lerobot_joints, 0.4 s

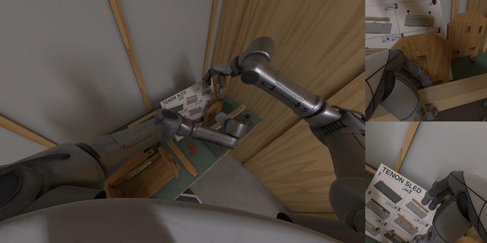R joints 53 47 -40 121 63 -75 31, 613 -85 1200, -3 11 -99, 71 70 6, 55, tips 13 15 134, 25 87 135, 6 87 136, -12 87 131. L joints 64 -7 -95 62 18 -84 157, 641 -215 935, 40 -32 -86, -70 -71 -6, 24, tips 15 -26 134, 27 -65 136, 7 -66 135, -11 -67 131. Torso joints 891. Base. Head 6 53. Camera 130 5 1581, 59 6 -81, 10 -99 0
{"right_j1.pos": 53.4, "right_j2.pos": 47.0, "right_j3.pos": -40.5, "right_j4.pos": 121.3, "right_j5.pos": 63.3, "right_j6.pos": -74.8, "right_j7.pos": 30.7, "right_grip.pos": 53, "right_thumb_x.pos": 12.8, "right_thumb_y.pos": 15.2, "right_thumb_z.pos": 133.8, "right_index_x.pos": 25.3, "right_index_y.pos": 86.7, "right_index_z.pos": 135.4, "right_middle_x.pos": 6.2, "right_middle_y.pos": 86.9, "right_middle_z.pos": 135.6, "right_ring_x.pos": -11.7, "right_ring_y.pos": 87.1, "right_ring_z.pos": 131.3, "left_j1.pos": 63.8, "left_j2.pos": -7.4, "left_j3.pos": -95.0, "left_j4.pos": 61.8, "left_j5.pos": 17.8, "left_j6.pos": -84.0, "left_j7.pos": 156.8, "left_grip.pos": 23, "left_thumb_x.pos": 14.5, "left_thumb_y.pos": -25.9, "left_thumb_z.pos": 133.7, "left_index_x.pos": 26.9, "left_index_y.pos": -65.3, "left_index_z.pos": 135.5, "left_middle_x.pos": 6.7, "left_middle_y.pos": -66.1, "left_middle_z.pos": 135.0, "left_ring_x.pos": -10.7, "left_ring_y.pos": -66.8, "left_ring_z.pos": 131.0, "t1.pos": 891.3, "forward.pos": 0.0, "left.pos": 0.0, "turn_left.pos": 0.0, "pan.pos": 5.9, "tilt.pos": 53.4}

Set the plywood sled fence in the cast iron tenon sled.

{"right_j1.pos": 53.5, "right_j2.pos": 47.0, "right_j3.pos": -40.4, "right_j4.pos": 121.4, "right_j5.pos": 63.5, "right_j6.pos": -74.8, "right_j7.pos": 30.8, "right_grip.pos": 54, "right_thumb_x.pos": 12.4, "right_thumb_y.pos": 15.0, "right_thumb_z.pos": 133.8, "right_index_x.pos": 25.2, "right_index_y.pos": 86.9, "right_index_z.pos": 135.4, "right_middle_x.pos": 6.2, "right_middle_y.pos": 86.9, "right_middle_z.pos": 135.6, "right_ring_x.pos": -11.7, "right_ring_y.pos": 87.3, "right_ring_z.pos": 131.3, "left_j1.pos": 64.4, "left_j2.pos": -6.0, "left_j3.pos": -96.2, "left_j4.pos": 61.8, "left_j5.pos": 18.7, "left_j6.pos": -82.2, "left_j7.pos": 157.5, "left_grip.pos": 8, "left_thumb_x.pos": 7.6, "left_thumb_y.pos": -66.9, "left_thumb_z.pos": 116.7, "left_index_x.pos": 22.6, "left_index_y.pos": -46.5, "left_index_z.pos": 127.4, "left_middle_x.pos": 6.1, "left_middle_y.pos": -53.9, "left_middle_z.pos": 129.1, "left_ring_x.pos": -10.7, "left_ring_y.pos": -61.8, "left_ring_z.pos": 129.8, "t1.pos": 890.4, "forward.pos": -0.1, "left.pos": 0.1, "turn_left.pos": 0.0, "pan.pos": 5.9, "tilt.pos": 53.4}
